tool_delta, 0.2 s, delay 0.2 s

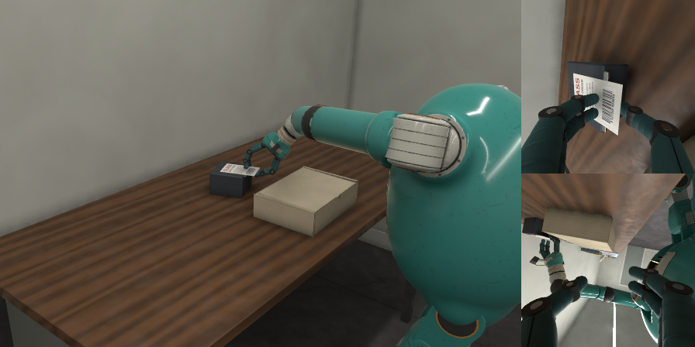R 424 554 1595, -68 26 -69, 74 25 -63, 57, tips 0 -38 145, 12 37 146, -12 37 147. L -1 619 1570, -63 77 15, 74 64 -20, 26, tips 0 22 146, 12 -21 146, -12 -21 147. Base. Camera 704, 1 38 93, 100 -3 0

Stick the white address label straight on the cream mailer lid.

R500500500500500500501t500500500i500500500m500500500 L500499500500500500491t500495500i500504500m500504500 B500500500
